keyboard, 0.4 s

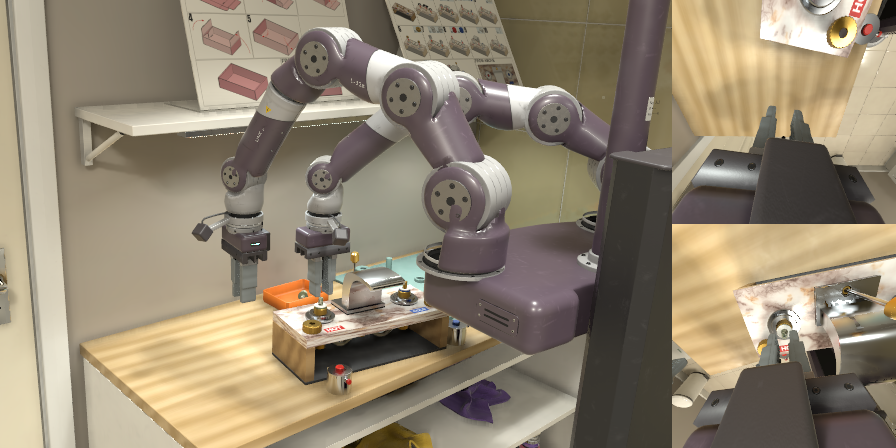R -7 527 1308, 0 100 0, 85 0 53, 17. L -148 515 1243, 1 100 0, 52 -1 -85, 24. Base. Camera 686, 1 29 96, 100 -4 0

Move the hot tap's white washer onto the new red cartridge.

R> f22 w1
